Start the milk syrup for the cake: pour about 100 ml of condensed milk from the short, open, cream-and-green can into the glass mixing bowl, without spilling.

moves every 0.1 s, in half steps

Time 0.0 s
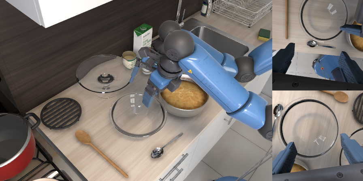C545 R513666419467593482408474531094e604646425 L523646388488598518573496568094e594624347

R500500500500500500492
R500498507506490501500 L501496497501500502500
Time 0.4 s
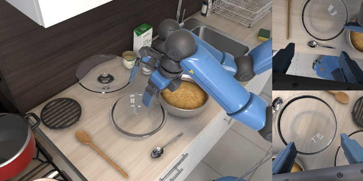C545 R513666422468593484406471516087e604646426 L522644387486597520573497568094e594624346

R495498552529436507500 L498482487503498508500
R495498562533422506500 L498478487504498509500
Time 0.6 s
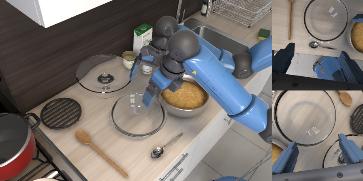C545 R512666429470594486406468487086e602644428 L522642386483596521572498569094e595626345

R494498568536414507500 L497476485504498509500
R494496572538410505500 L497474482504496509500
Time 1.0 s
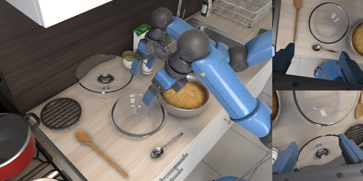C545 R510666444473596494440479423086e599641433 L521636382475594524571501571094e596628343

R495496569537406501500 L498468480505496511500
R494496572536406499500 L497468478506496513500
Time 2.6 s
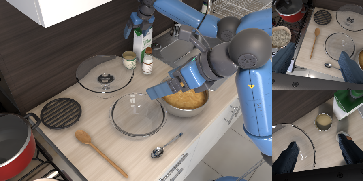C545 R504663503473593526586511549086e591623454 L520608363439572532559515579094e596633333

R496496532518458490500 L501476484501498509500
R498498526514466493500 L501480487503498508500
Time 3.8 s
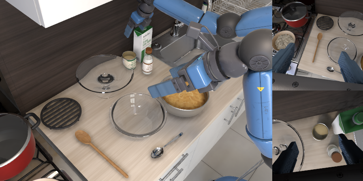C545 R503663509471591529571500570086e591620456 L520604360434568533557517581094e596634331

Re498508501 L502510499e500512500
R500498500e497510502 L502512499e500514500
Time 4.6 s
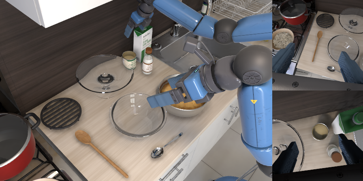C545 R503663509471591529571500570086e590627457 L520612360434568533557517581094e596642331

R500496500e492520503 L500530500e498534501
Re492522503 L500534500e498536501
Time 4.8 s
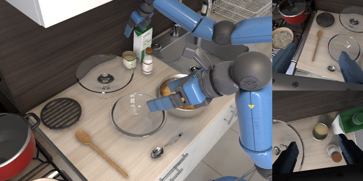C545 R503662509471591529571500570086e589629457 L520617360434568533557517581094e596646331

Re492522503 L501536502e500538500
Re492522503 L501538502e501538502
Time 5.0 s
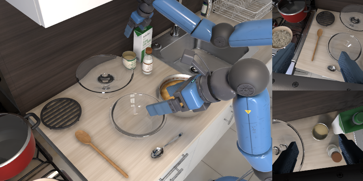C545 R503663509471591529571500570086e589632458 L520620360434568533557517581094e596650331

Re492520503 L502538499e500540500
Re492520503 L502540499e502542499
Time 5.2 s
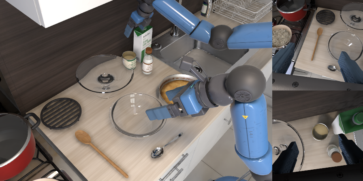C545 R503662509471591529571500570086e588634458 L520626360434568533557517581094e596655331

Re492520503 L502542499e503542501
Re492518503 L500542500e503542501
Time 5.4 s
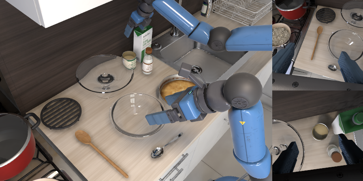C545 R503662509471591529571500570086e587637458 L520631360434568533557517581094e596659331

Re492518503 L500542500e504542499
Re492516503 L500540500e503540501
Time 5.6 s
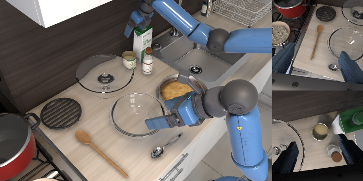C545 R503662509471591529571500570086e586639459 L520636360434568533557517581094e597664331

Re492516503 L500536500e500538500
Re492516503 L502536499e500538500
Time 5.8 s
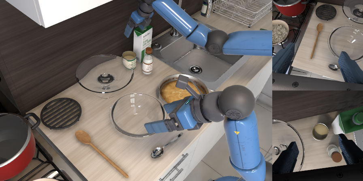C545 R503662509471591529571500570086e586641459 L520640360434568533557517581094e597668331

Re492514503 L502534499e500538500
Re492514503 L500534500e500538500
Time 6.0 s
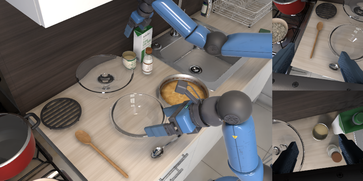C545 R503662509471591529571500570086e585642459 L520644360434568533557517581094e597672331

Re492514503 L500536500e500538500
Re492514503 L500536500e500538500
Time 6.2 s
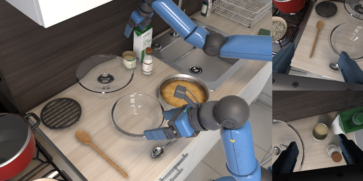C545 R503662509471591529571500570086e584644460 L520648360434568533557517581094e597676331

Re492512503 L500536500e500538500
Re492512503 L502536499e500538500
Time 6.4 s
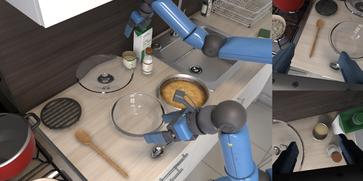C545 R503662509471591529571500570086e584645460 L520652360434568533557517581094e597680331

Re494512502 L503538501e500540500
Re494510502 L500538500e500540500
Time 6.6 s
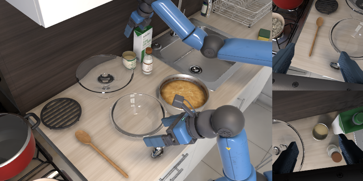C545 R503662509471591529571500570086e583647460 L520656360434568533557517581094e597685331

Re495510503 L500536500e500538500
Re495508503 L500534500e500536500
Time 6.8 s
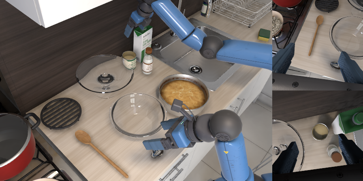C545 R503662509471591529571500570086e582648461 L520660360434568533557517581094e597689331

Re495508503 L502534499e498536501
R502500499e495508503 L502532499e497536502
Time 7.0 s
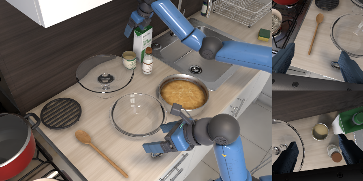C545 R503662509471591529571500570086e582649461 L520664360434568533557517581094e597693331

Re497506502 L500528500e497532502
Re497504502 L500526500e498530501
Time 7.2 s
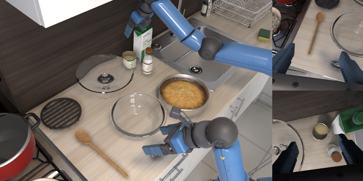C545 R503662509471591529571500570086e581650461 L520667360434568533557517581094e596697331

R500500500500500500500e498502501 L503524501e498526501
Re498502501 L503520501e498522501
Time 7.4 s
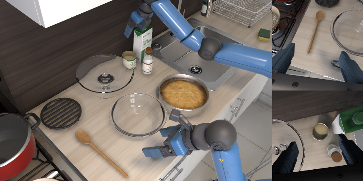C545 R503663509472591529571500570086e581650461 L520670360434568533557517581094e596699331

Re498502501 L500516500e500518500
Re500502500 L500516500e500516500
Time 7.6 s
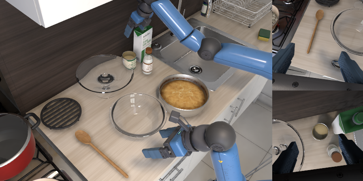C545 R503663509472591529571500570086e581651461 L520672360434568533557517581094e596701331

L500512500e502514499
L502510499e502510499
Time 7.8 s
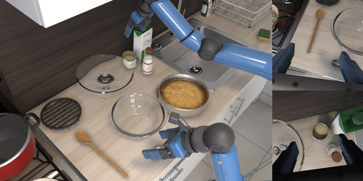C545 R503662509472591529571500570086e581651461 L520673360434568533557517581094e596703331

L502506499e502508499
hold
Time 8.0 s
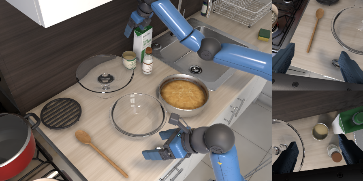C545 R503663509472591529571500570086e581651461 L520673360434568533557517581094e596704331

hold
hold
R493514507
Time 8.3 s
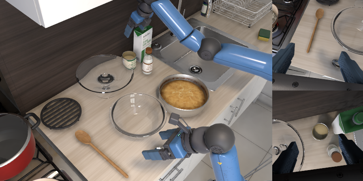C545 R503663509472591529571500570086e581651461 L520673360434568533557517581094e596704331

R487530516
R483548521
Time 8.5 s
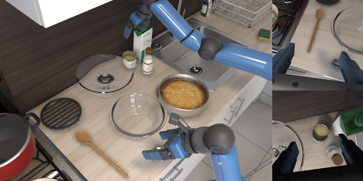C545 R502666510472591529571500570086e581650462 L520673360434568533557517581094e596704331

R482564523
R484578519
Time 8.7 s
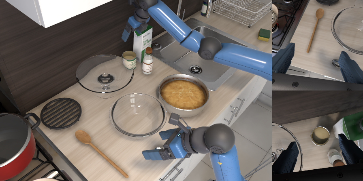C545 R499673513472591529571500570086e581651462 L520673360434568533557517581094e596704331

R489584512
R493578507
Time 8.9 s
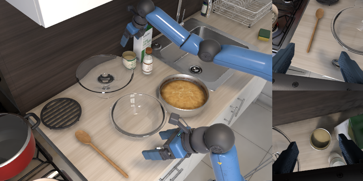C545 R498682514472591529572500570086e582655463 L520673360434568533557517581094e596704331

R496566505
R498550504
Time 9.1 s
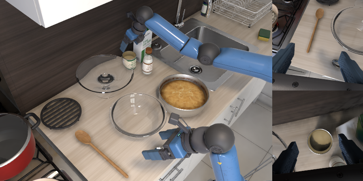C545 R498690515472591529571500570086e582659463 L520673360434568533557517581094e596704331

R498538501
R500520500
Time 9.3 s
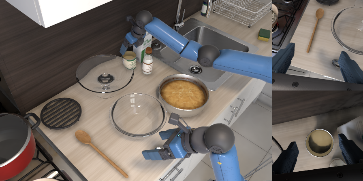C545 R497694515472591529571500570086e583661463 L520673360434568533557517581094e596704331

R502506499
hold
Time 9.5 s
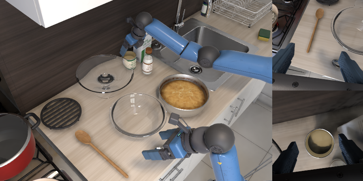C545 R497695515472591529571500570086e583662462 L520673360434568533557517581094e596704331

hold
R500498500
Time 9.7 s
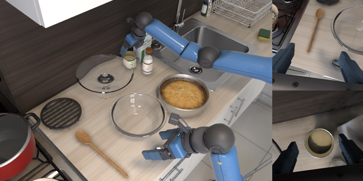C545 R497695515472591529571500570086e583662462 L520673360434568533557517581094e596704331

hold
R500510500
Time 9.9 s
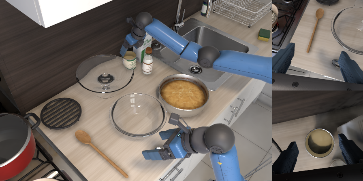C545 R497695515472591529571500570086e583662462 L520673360434568533557517581094e596704331

R498528501
R499544503
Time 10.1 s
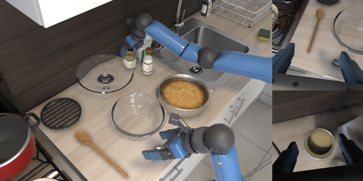C545 R497697515471591529571500570086e583663462 L520673360434568533557517581094e596704331

R499552503
R498550501
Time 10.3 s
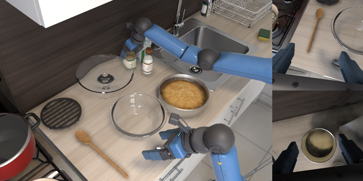C545 R497702516472591529571500570086e583665462 L520673360434568533557517581094e596704331

R500546500
R502542499
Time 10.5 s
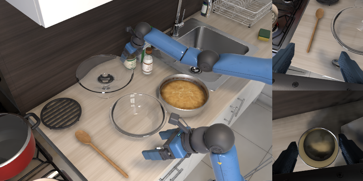C545 R497709516472591529571500570086e584667462 L520673360434568533557517581094e596704331

R500536500
R500532500
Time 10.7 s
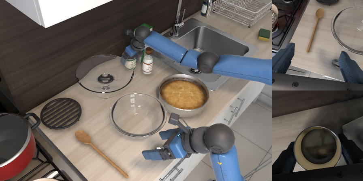C545 R497713516472591529571500570086e584669462 L520673360434568533557517581094e596704331

R500528500
R500520500
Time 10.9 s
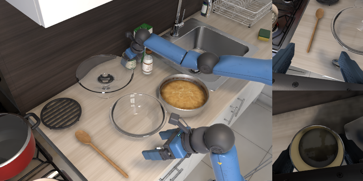C545 R497717516472591529571500570086e584670462 L520673360434568533557517581094e596704331

hold
hold
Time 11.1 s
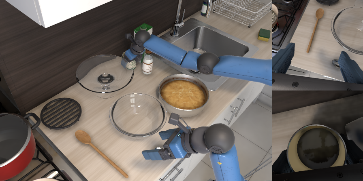C545 R497718516472591529571500570086e584670462 L520673360434568533557517581094e596704331

R502498499500500500478
hold
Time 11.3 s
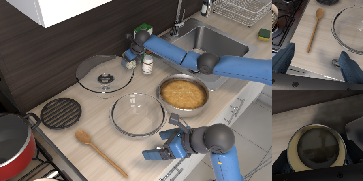C545 R497718516472591529571500570086e584670462 L520673360434568533557517581094e596704331

hold
hold
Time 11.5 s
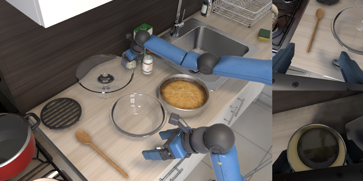C545 R497718516472591529571500570082e584670462 L520673360434568533557517581094e596704331

hold
hold
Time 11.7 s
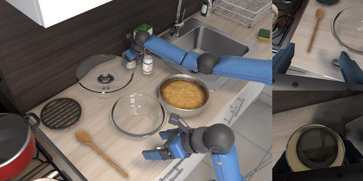C545 R497718516472591529571500570078e584670462 L520673360434568533557517581094e596704331

hold
hold
R500496500 L500496500
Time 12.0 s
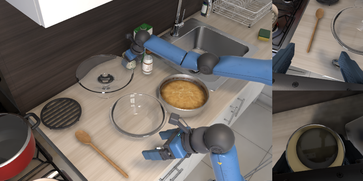C545 R497718516472591529571500570078e584670462 L520673360434568533557517581094e596704331

R500484500e500486500 L500486500e500488500
R500468500e500470500 L500470500e503472501
